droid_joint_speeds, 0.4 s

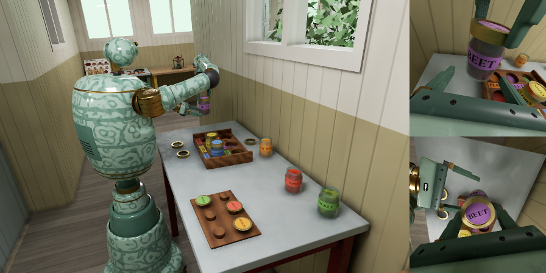R joints 106 17 -88 72 -123 120 113, 545 -82 259, 0 1 -100, 99 -13 0, 70. L joints 93 25 -111 112 11 -51 -70, 524 -58 170, 68 -64 -35, -69 -73 0, 100. Torso joints 352. Base. Camera -563 -1125 662, 67 63 -40, 67 -74 -6

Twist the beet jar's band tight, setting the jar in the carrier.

[0.18, 0.29, -0.09, 0.21, 0.13, 0.08, -0.62, 0.44, 0.00, 0.00, 0.00, 0.00, 0.00, 0.00, 0.00, 0.09, 0.000, 0.000, 0.000, 0.000]
